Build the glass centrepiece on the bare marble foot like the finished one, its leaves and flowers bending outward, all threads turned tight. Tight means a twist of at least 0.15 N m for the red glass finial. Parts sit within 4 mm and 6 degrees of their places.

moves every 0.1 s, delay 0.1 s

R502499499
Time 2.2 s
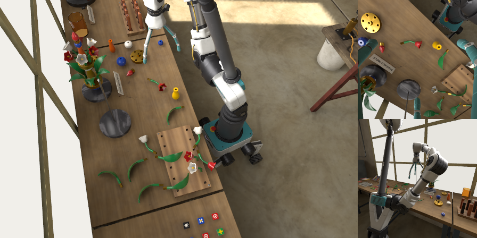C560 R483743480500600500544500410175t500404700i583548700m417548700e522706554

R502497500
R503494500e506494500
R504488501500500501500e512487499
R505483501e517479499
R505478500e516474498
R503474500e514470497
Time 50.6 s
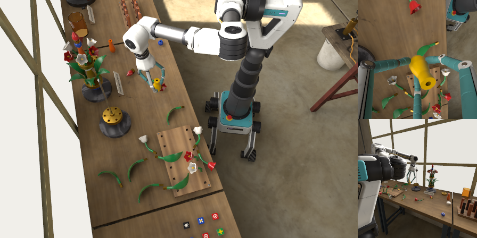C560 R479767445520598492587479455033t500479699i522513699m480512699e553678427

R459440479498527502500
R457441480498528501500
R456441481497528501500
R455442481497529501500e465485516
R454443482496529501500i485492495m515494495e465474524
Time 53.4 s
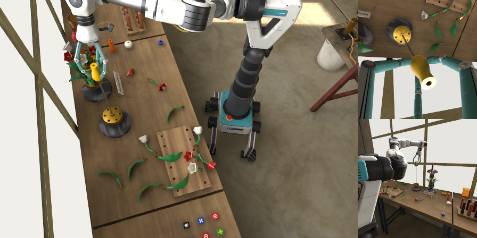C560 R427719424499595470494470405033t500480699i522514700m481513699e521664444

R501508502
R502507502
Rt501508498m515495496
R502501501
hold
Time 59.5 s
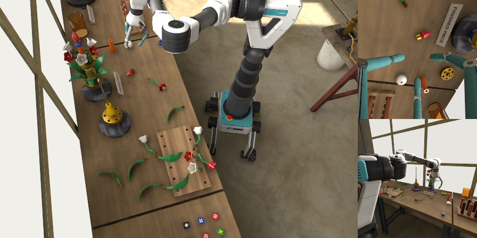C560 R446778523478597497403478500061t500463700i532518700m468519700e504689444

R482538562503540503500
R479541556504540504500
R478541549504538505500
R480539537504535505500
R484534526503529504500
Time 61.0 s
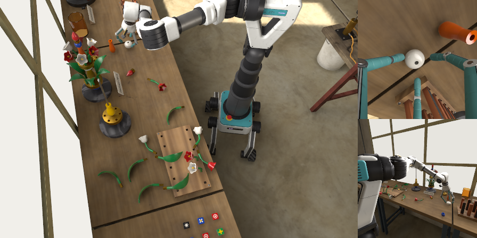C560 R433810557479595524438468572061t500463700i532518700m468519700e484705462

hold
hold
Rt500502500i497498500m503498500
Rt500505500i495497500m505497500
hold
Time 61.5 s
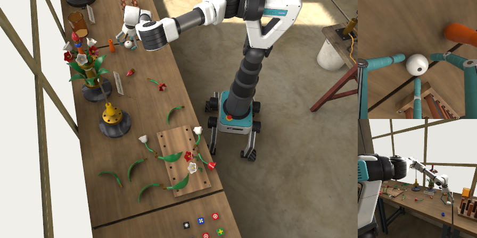C560 R433815557479595524438468571060t500464699i531518700m468519700e483706463

Rt500505500i495497499m505497499
Rt500505500i495497499m505497499
Rt500505500i495497500m505497500
Rt500505500i500501500m504498500
Rt500502499i497498499m503498499
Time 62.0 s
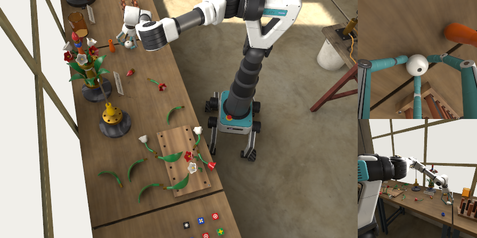C560 R433815557479595524438468571046t500471699i525515699m475515699e483707463

Rt500506498i491494497m508495497
Rt500509497i485490495m513492496
Rt500511497i485491496m513492496
Ri486492496
hold
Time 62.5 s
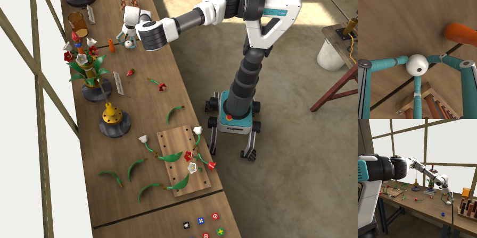C560 R433815557479595524438468571042t500472699i524514699m477514699e483707463

hold
R502485498500496499500
R502471494500492498500
R502456482499486497500
R502448470499481495500
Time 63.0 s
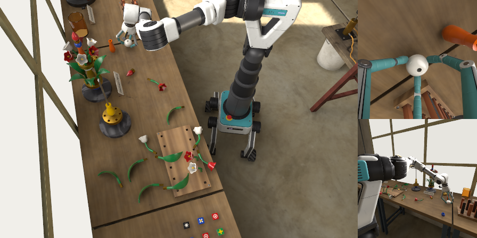C560 R433810555479595523434469568042t500473699i524514699m477514699e484705461

R502444458499477494500
R501443450499475494500
R501444445498474494500
R501445443498474494500
R501447443498475495500
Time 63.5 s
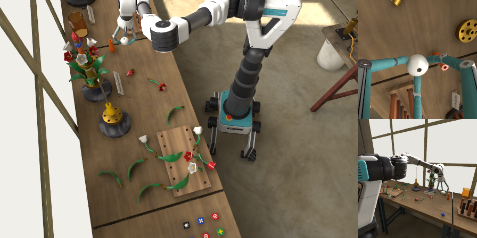C560 R433787535481597515412476541042t500473699i524514699m477514699e495695450

R500448442498475496500t500510498i488491497
R500449440498475496500
R499449440498475496500
R499450439498475497500
R499451439497475498500
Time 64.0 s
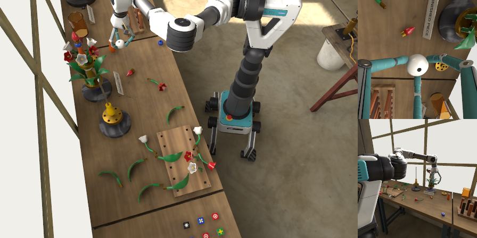C560 R433766509483598506402482507042t500472699i524513699m477514699e510684441

R499452438497474498500
R498452438497474499500
R498453438497474499500
R498454437497474500500
R498454437497474500500
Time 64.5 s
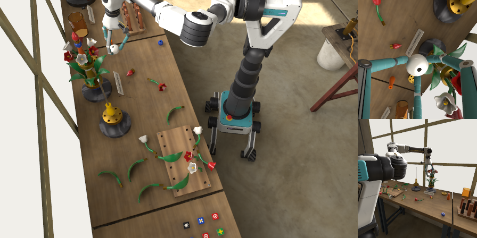C560 R432746481485599496406484470042t500472699i524513699m477514699e523674437

R497455436497473501500
R497456435497473501500
R497458435496472502500
R497459434496471502500
R497461434495470503500
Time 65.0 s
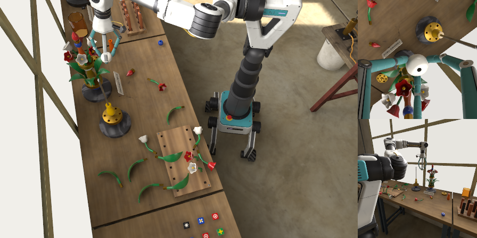C560 R430730456487598488422482439042t500472699i524513699m477514699e530666438

R496466436495470504500e493486512
R496473442495470505500
R497486454495473505500
R498497468496477505500i486492496m511491497
R499503482497485503500
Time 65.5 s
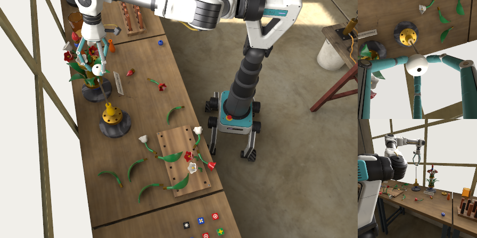C560 R428717427489597476460474412042t500472699i524513699m477514699e529660442

hold
R502500499499498501500
R502498502
Ri488491496m513493496
hold
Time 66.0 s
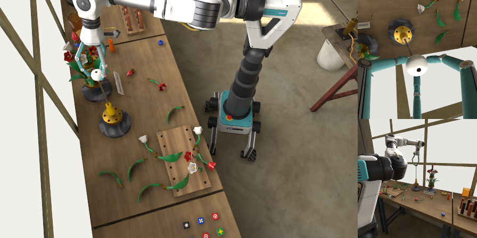C560 R428718423490596473469471409042t500472699i523514699m476513699e529660442

hold
hold
R502498502
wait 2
R500501502
R499504501501500499500
R498507501
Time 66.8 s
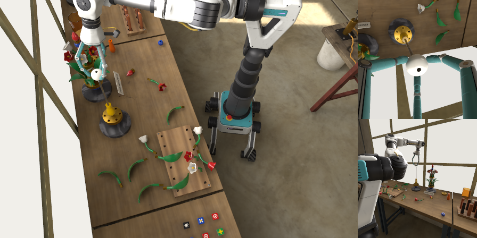C560 R428718423490596473469471409042t500472699i524513699m477513699e529660443

R499507501
R501507501
R503506502
R503505502
R502502501
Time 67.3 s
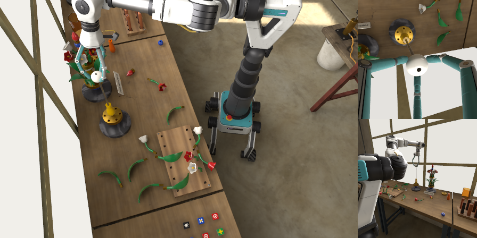C560 R427722423491596474468473409042t500472699i524513699m477513699e527662442

hold
hold
hold
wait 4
R502508501m511492497
R502521501
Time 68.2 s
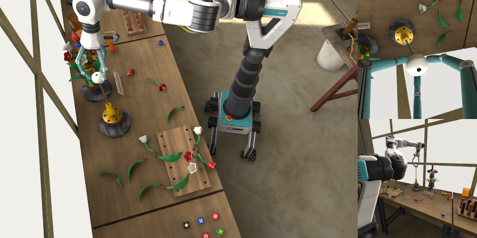C560 R427723423491596474468473409042t500472699i524513699m477513699e528662442

R502538501498500500500
R502549502497500501500
R502556503496500501500
R502559503496500502500
R502560502e492524492
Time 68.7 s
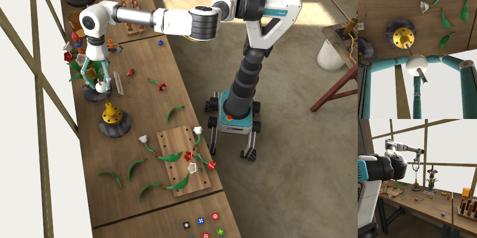C560 R427741423490595471469469410042t500472699i524513699m476513699e528668438

R502559502
R502552502
R502543502
R501530502i488490496
R502519502
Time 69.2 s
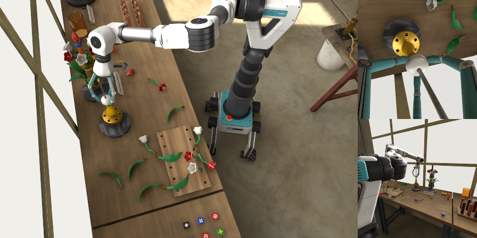C560 R427765423489595469469468411042t500472699i524514699m476513699e527677434

hold
R502502502t500508498i491493497m509494497
Rt500503499i497497499m503498499
Rt500499500i501500500m499500500
Rt500498500i501500500m499500500
